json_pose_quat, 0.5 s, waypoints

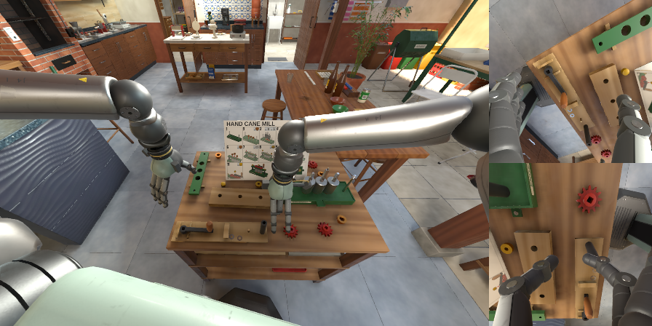R 459 -23 148, 0 1 -100, -97 -25 -1, 33, tips 0 -26 145, 23 103 129, 0 24 146, -23 103 129. L 413 316 222, 0 -1 -100, 94 -35 1, 126, tips 0 76 145, 23 -74 147, 0 -74 147, -23 -74 147. Base. Camera 133 19 679, 68 15 -72, 22 -98 0
{"right": {"position": [0.459, -0.023, 0.148], "rotation": [0.005, -0.792, 0.611, 0.000], "gripper": 0.033, "thumb": [0.000, -0.026, 0.145], "index": [0.023, 0.103, 0.129], "middle": [0.000, 0.024, 0.146], "ring": [-0.023, 0.103, 0.129]}, "left": {"position": [0.413, 0.316, 0.222], "rotation": [0.004, 0.821, 0.571, -0.001], "gripper": 0.126, "thumb": [0.000, 0.076, 0.145], "index": [0.023, -0.074, 0.147], "middle": [0.000, -0.074, 0.147], "ring": [-0.023, -0.074, 0.147]}, "base": [0.000, 0.000, 0.000]}

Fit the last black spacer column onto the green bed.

{"right": {"position": [0.401, 0.003, 0.118], "rotation": [0.005, -0.795, 0.606, 0.004], "thumb": [0.000, -0.027, 0.145], "middle": [0.000, 0.025, 0.146], "ring": [-0.023, 0.103, 0.130]}, "left": {"rotation": [0.003, 0.822, 0.569, 0.001]}}
